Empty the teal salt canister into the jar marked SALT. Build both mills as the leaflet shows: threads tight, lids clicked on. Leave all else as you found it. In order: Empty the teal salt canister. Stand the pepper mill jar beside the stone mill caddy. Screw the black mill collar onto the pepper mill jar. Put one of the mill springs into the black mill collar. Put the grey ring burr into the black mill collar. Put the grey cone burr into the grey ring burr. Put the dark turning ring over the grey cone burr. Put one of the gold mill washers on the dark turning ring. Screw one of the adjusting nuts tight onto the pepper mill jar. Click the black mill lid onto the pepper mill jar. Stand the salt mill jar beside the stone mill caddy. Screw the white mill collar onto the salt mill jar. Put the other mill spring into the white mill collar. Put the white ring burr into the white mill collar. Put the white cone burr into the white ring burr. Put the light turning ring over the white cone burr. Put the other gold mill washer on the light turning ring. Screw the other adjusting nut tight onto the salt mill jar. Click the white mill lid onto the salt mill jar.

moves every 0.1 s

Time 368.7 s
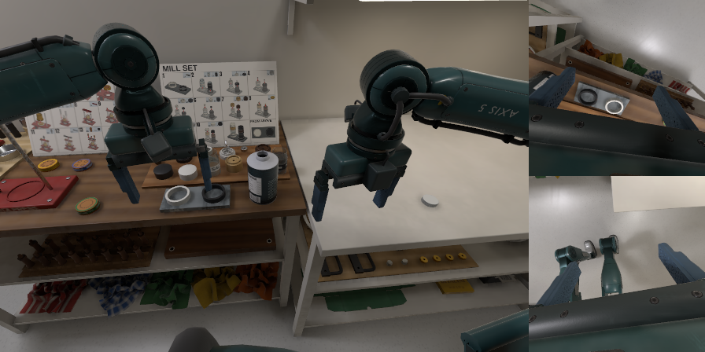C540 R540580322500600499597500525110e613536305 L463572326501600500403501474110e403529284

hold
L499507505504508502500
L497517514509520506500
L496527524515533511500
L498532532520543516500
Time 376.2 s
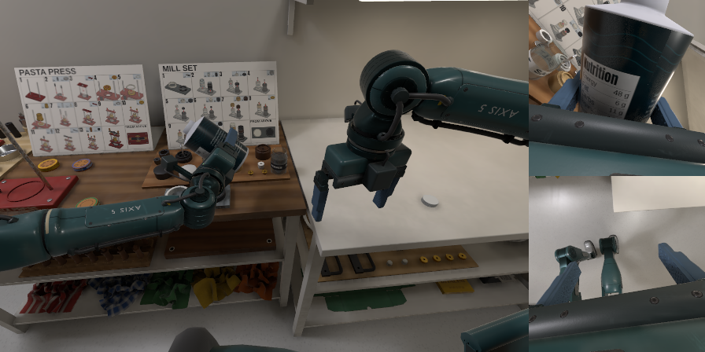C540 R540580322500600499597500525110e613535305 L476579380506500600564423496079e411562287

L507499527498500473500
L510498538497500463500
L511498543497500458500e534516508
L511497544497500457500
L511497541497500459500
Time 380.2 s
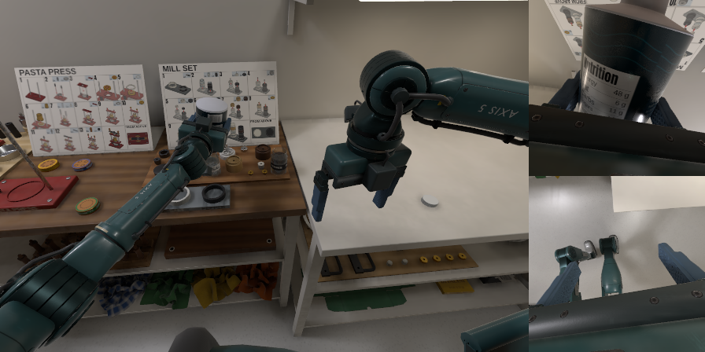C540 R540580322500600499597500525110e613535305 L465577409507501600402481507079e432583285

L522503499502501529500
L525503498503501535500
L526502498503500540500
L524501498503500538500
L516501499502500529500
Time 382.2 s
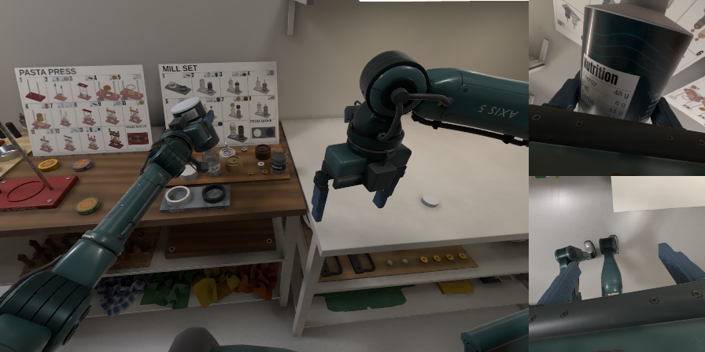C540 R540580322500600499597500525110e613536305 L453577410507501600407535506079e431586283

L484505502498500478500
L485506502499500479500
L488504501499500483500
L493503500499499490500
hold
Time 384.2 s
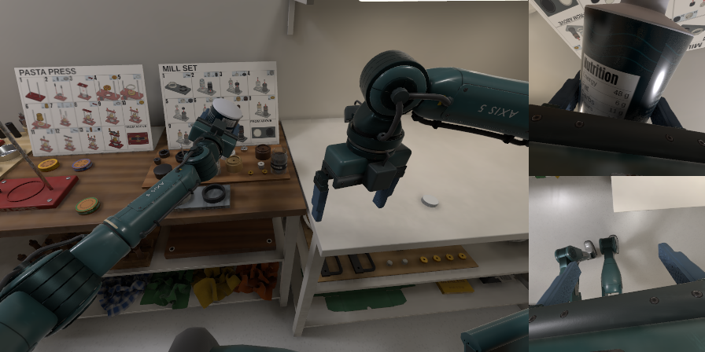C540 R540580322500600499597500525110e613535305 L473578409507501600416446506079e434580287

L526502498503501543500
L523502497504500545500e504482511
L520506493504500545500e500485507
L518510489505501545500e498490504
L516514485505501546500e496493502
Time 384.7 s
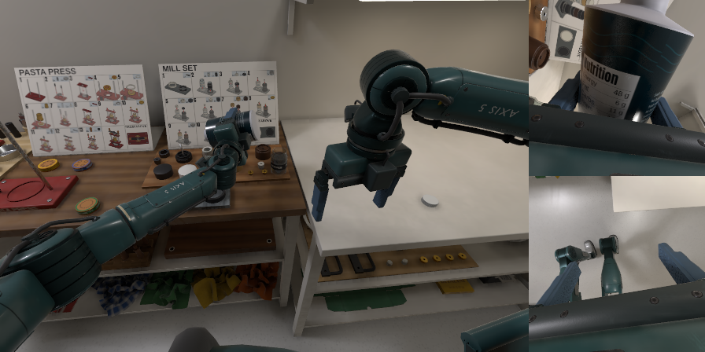C540 R540580322500600499597500525110e613535305 L484580405508499600482402501079e435573291

L516516482506502547500e495493503
L517518481506502547500
L517518481506502547500
L517518482506501547500
L517517482506501548500
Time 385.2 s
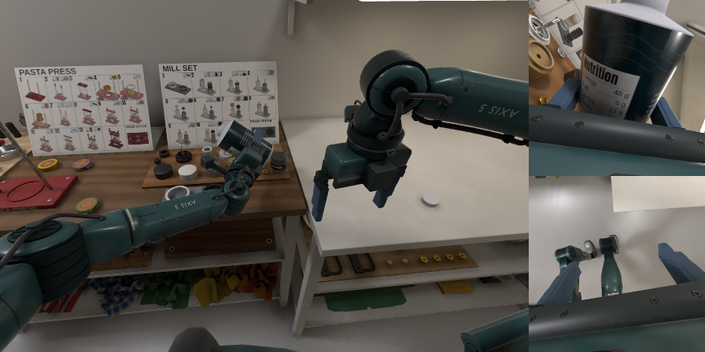C540 R540580322500600499597500525110e613535305 L493589396511497599563422491079e434570292

L517518481505501548500e506488506
L516517482505502547500e506486506
L515516484505502542500e509489505
L513515486504501536500e510492504
L509514490503501527500
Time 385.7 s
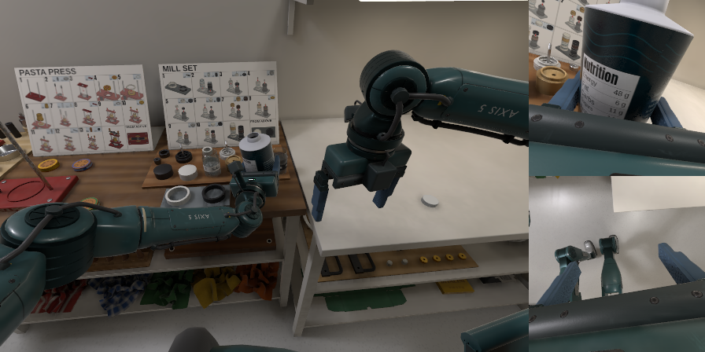C540 R540580322500600499597500525110e613536305 L501598387515500599598487485079e437564295

L507516493502501519500
L503522496501500510500
L502527498
L500524499500500500500
L500517500500500500527
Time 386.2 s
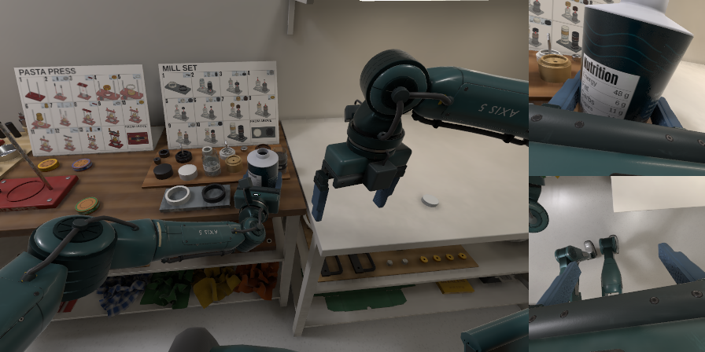C540 R540580322500600499597500525110e613535305 L502609386515500599599500485079e442569294

L500509500
hold
hold
hold
hold
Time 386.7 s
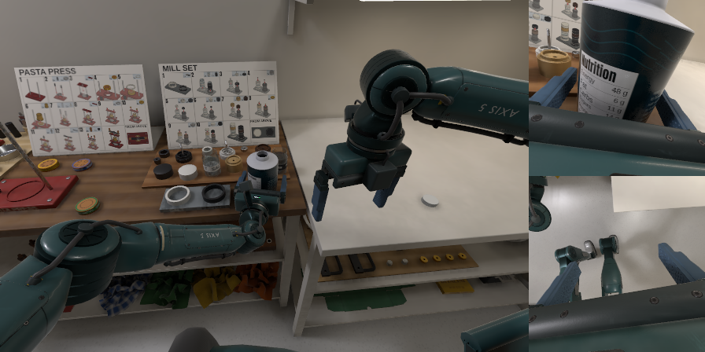C540 R540580322500600499597500525110e613535305 L502610386515500599599500485106e443571293

hold
hold
L498500486
L495500471e480496500
L493499458e474495499
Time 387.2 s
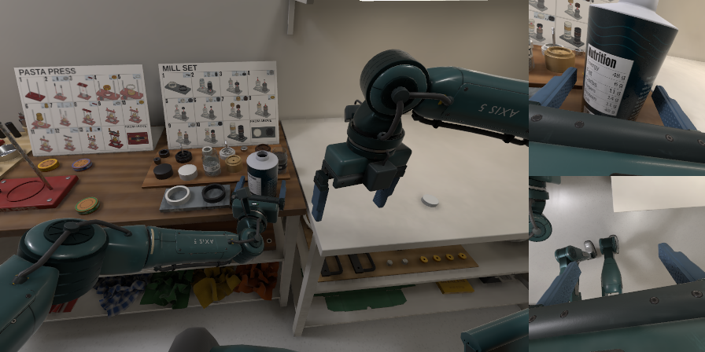C540 R540580322500600499597500525110e613535305 L501610378515500599599500485106e439570293

L495497453500502500500e472496497
L506490452499506500500e476492498
L517482455499510501500e482486501
L525477458498513502500e487481503
L527477461497514502466e491480504
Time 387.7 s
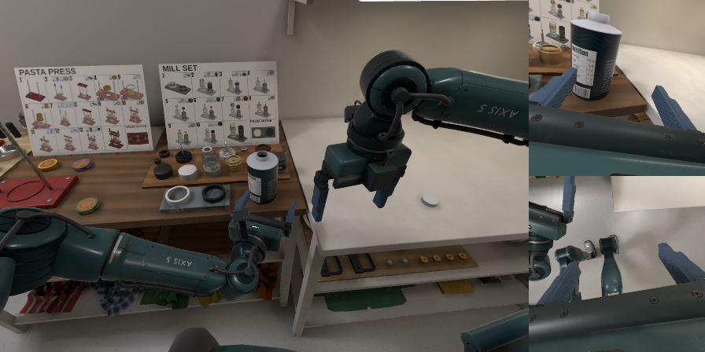C540 R540580322500600499597500525110e613536305 L508603355530504595595501470105e428564293

L522480469498511501500
L516486478499508501500
L509492489
hold
hold
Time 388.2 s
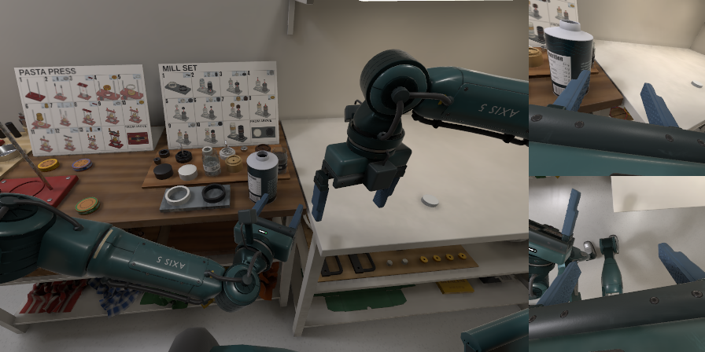C540 R540580322500600499597500525110e613535305 L513598347538506592592502461072e426559294

hold
B502501501
B508505503
B516512506
B525518510
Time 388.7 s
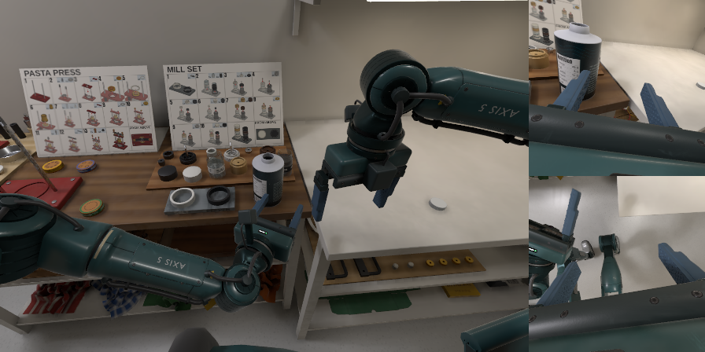C540 R535580321500600500596500526110e609536304 L508598346537506593593502463072e423560291

B534524513
B541528516
B546533518
B549536520
B552538521
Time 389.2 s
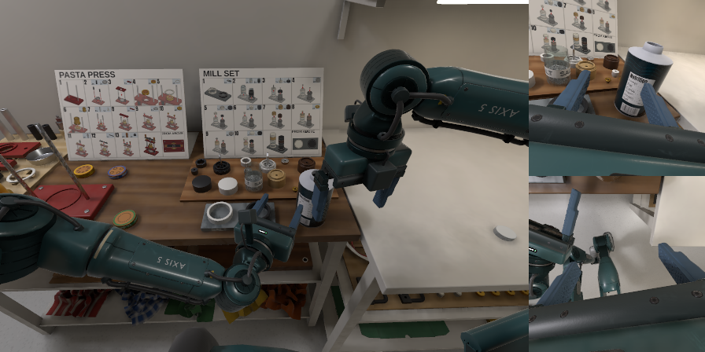C540 R528579323500600499596500527110e604535304 L500597347537506593593502463072e418558291

B553538521
B553537521
B550536520
B547534519
B542531517
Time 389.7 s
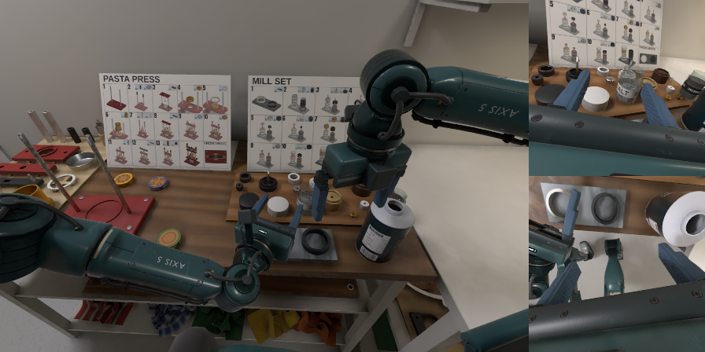C541 R533580319500600499597500525110e608536299 L506598343538506592592502462072e422560288

B536526515
B529520512
B521514509
B512509505
hold
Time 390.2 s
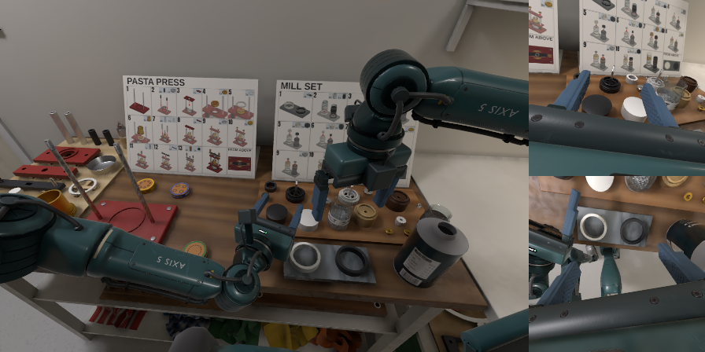C540 R536575320500600499597500524110e609531302 L509593345539506592592502461072e422555292

hold
hold
hold
hold
hold
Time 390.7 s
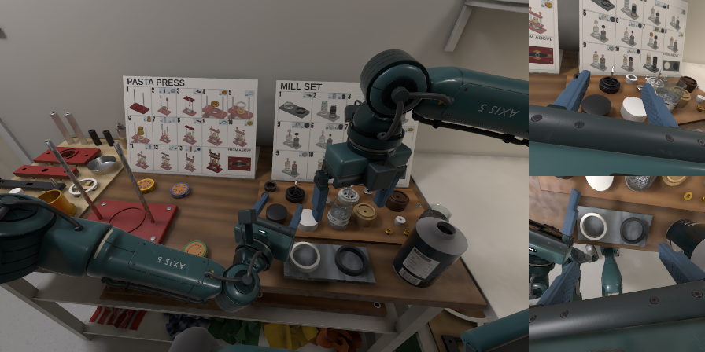C540 R538578320500600499597500524110e610534302 L511596345539506592592502461072e424558292

L500500500
hold
hold
R513503504500503500460 L508504490499504500500
R528507508500507499460 L517508479498508501500
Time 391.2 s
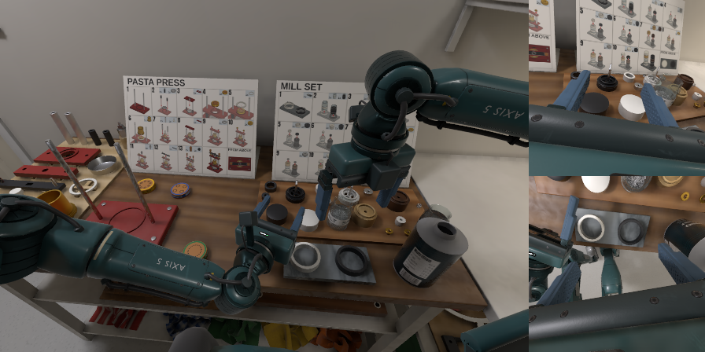C539 R540576319500600500597500524110e612531300 L513594342540506591592502460072e425555290

R542510512500510499460 L527513467497513502500
R549512515500512500465 L532515460497516502500e510503502
R553513517500513500500 L534517456496517502500
R554514517500513500500 L535516456496517502500
R553515516500512500500 L531515459496516502500
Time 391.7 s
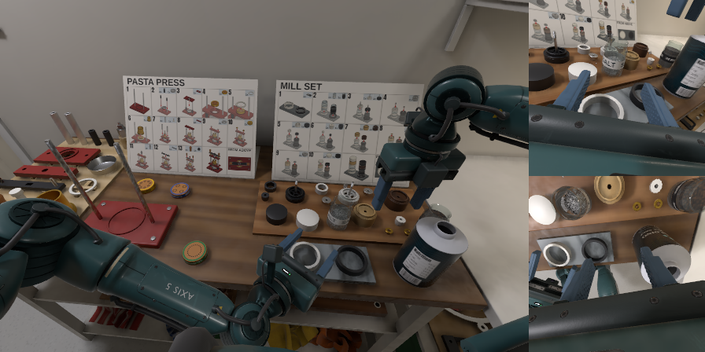C540 R568586328500600499600500500065e624539283 L530605321565514575575501434072e429561293

R553515516500512500500 L527513464497514501500e513502502
R553515517500513499500 L519510474497510501500e511502501
R552516516500513499500 L513506484498507501500
R548516515501512499500 L506503493
R542516513501510500500
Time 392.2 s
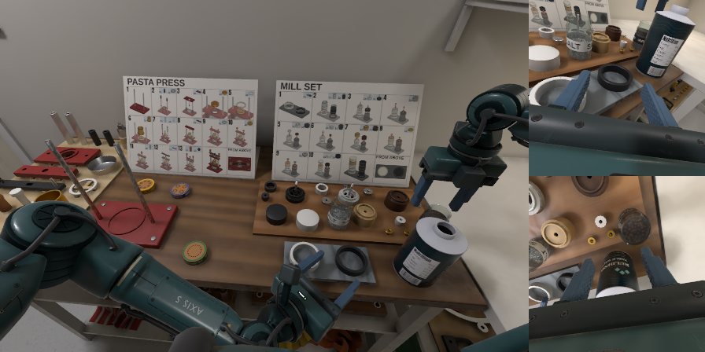C540 R594594336501600499598499478065e629540271 L537609311574517565566500424072e434562293

R530514510500507500500
R518511506500504500500 L499500500
R507506503
hold
R500500500
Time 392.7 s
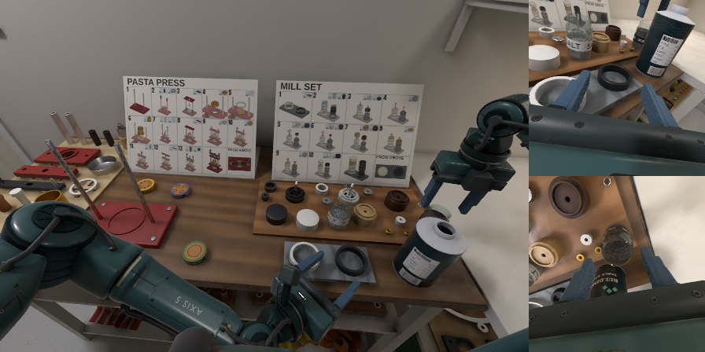C540 R601598338500600499596499473065e629540269 L537609311574517565566500424072e434562293

hold
R500501500
R500510501
R501521501
R501525501
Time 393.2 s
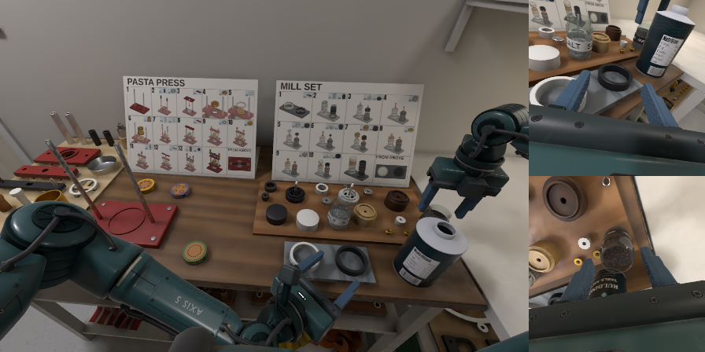C540 R602604338501600499596499473065e629540269 L537609311574517565566500425072e434562293

R501523500
R500517500
R500511500
hold
R500501500
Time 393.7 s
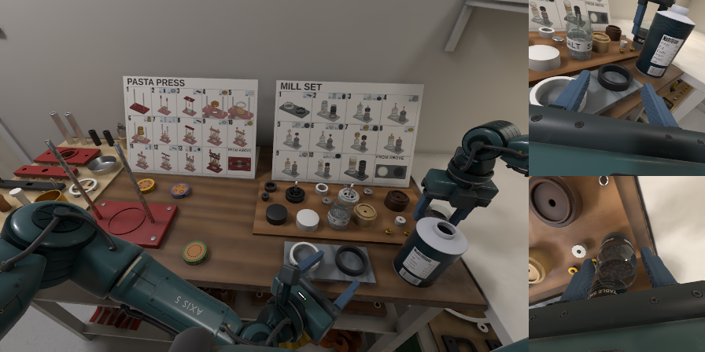C540 R602610338501600499596499473065e629541270 L537609311574517565566500425072e434562293

R500500500500500500460
R500500500500500500460
R500500500500500500460
R500500500500500500460
R500500499500500500490
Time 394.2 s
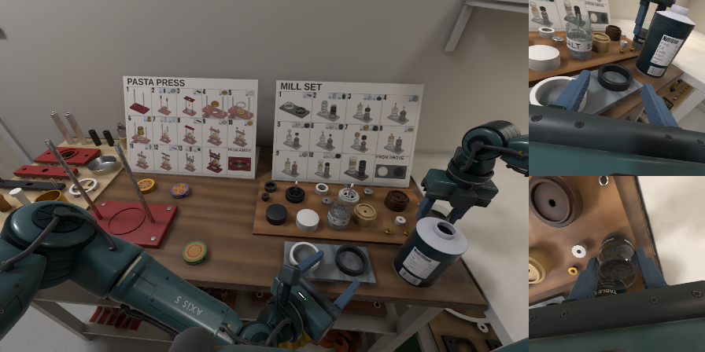C540 R602610338501600499596499473051e629541270 L537609311574517565566500425072e434562293

R500500500500500500490
R500500500500500500490
hold
hold
hold
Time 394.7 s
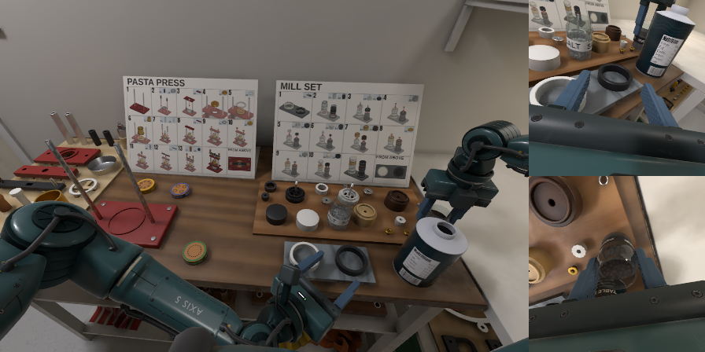C540 R602610338501600499596499473051e629541270 L537609311574517565566500425072e434562293

hold
R500486500
R499471500
R495455499
R491448497
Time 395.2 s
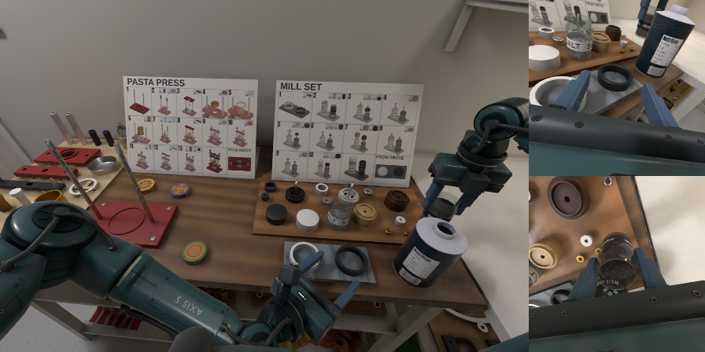C540 R600597338501600499596499473051e629540269 L537609311574517565566500425072e434562293

R483447494
R475451490
R464461486
R456472483
R450486481
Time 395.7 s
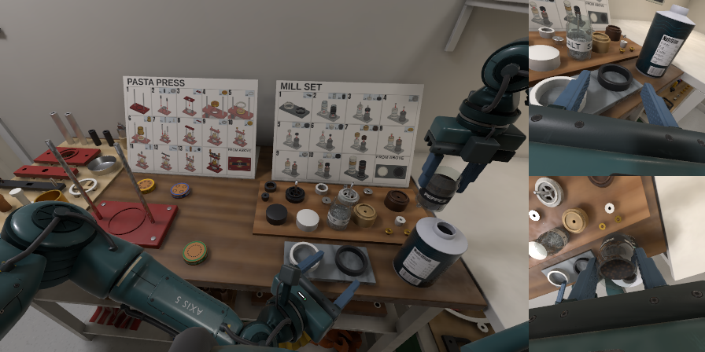C540 R586577333501600499596499473051e628539273 L537609311574517565566500425072e434562293

R447498480e492496520
R448510480e491496522 Le500499500
R449519480e488498523
R453528482e487501524
R458534484
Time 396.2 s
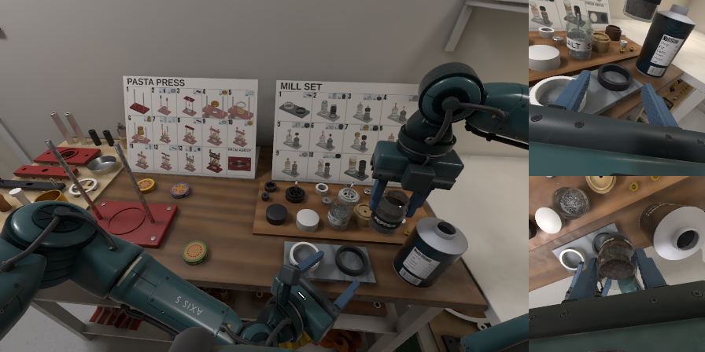C540 R559583323501600499596499473051e623538285 L537609311574517565566500425072e434562293

R467539487
R476539490
R486531494
R494521497500500500500
R499510499
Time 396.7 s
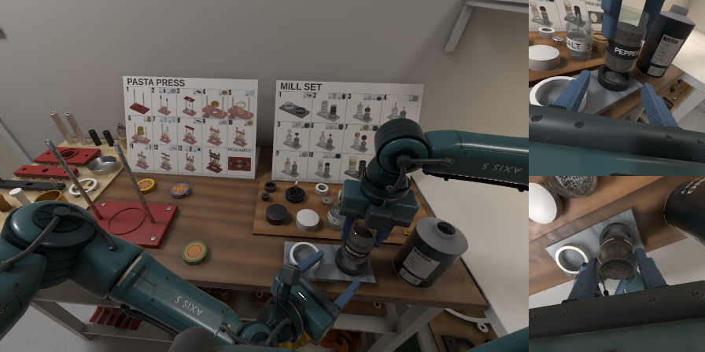C540 R548600318501600499596499473051e618542292 L537609311574517565566500425072e434562293

R500503500
hold
hold
R500506500
R500513500
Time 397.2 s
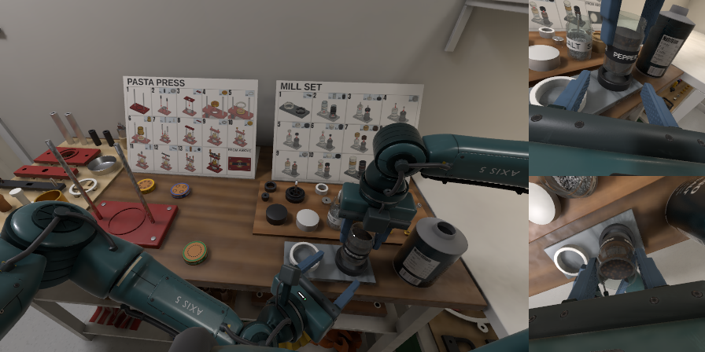C540 R548602319501600499596499473051e618542292 L537609311574517565566500425072e434562293

R500513500
R500508500
R500504500
hold
hold
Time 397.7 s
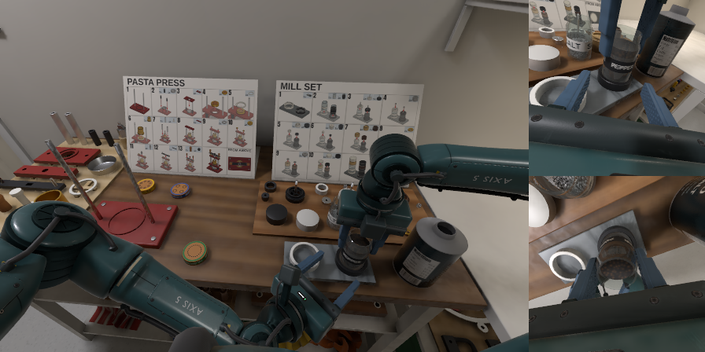C540 R548606319501600499596499473051e618543292 L537609311574517565566500425072e434562293

hold
R500505500
R500510500500500500510
R500509500500500500509
hold
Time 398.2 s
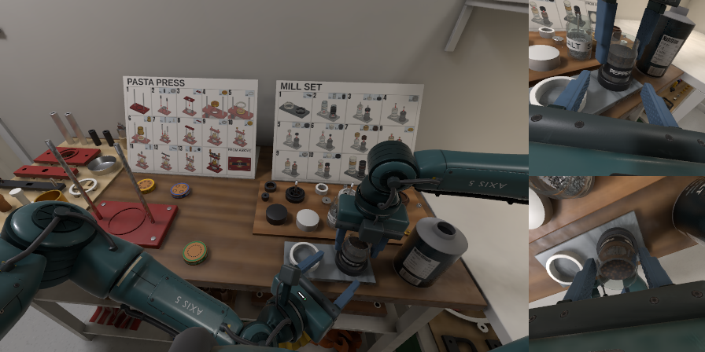C540 R548609319501600499596499473059e618544293 L537609311574517565566500425072e434562293

hold
hold
hold
R500486500
R500472500
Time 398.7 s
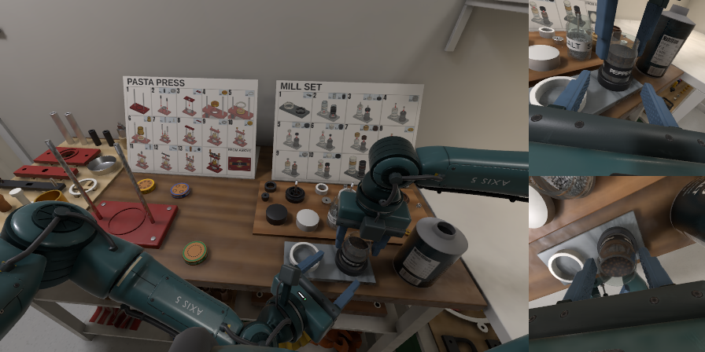C540 R548605319501600499596499473060e618544292 L537609311574517565566500425072e434562293

R499464501
R497466505500499500500
R491473520500495500500e489490515 Le499500500
R484482534499490500509e480491525
R478492545499487500500
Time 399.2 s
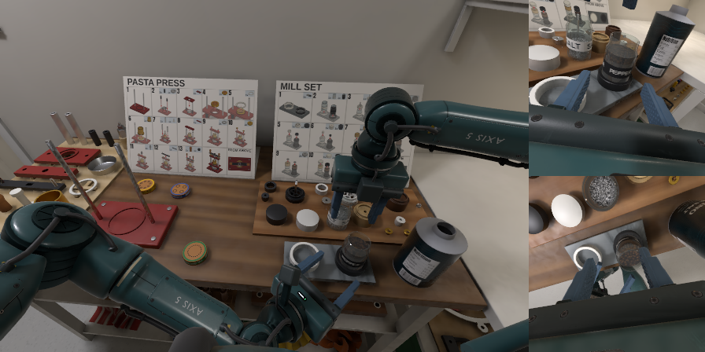C540 R545592326501600499598499480060e614539298 L537609311574517565566500425072e434563293

R476500550500486500500
R476506552501485500500
R475508552501485500500
R475511552501485500500
R476514551501485500500e461503524
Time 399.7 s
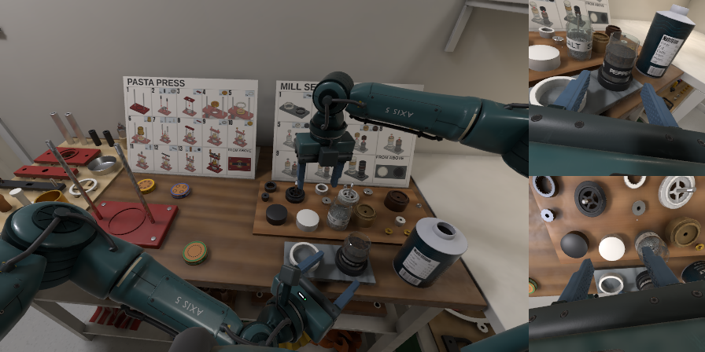C540 R531595355501600499600499509069e596540314 L537609311574517565566500425072e434563293

R478517548501486500500e460503521
R481517542501488500500
R486515529501492501500
R493513517501496500500
R498508508501498500500
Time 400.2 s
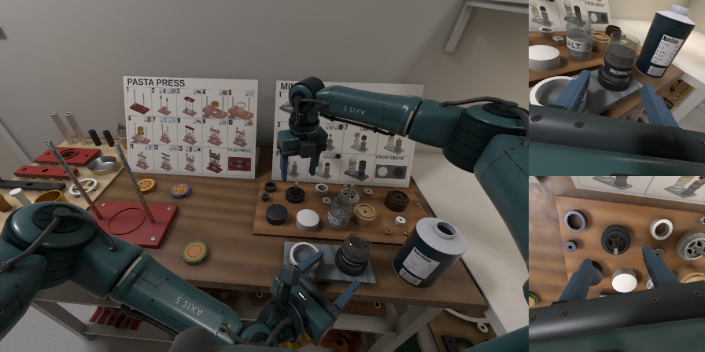C540 R524602371501600499597499524069e580543321 L537609311574517565566500425072e434563293

hold
R500500500
hold
R500502500 L502500502
R500510499 L511500509
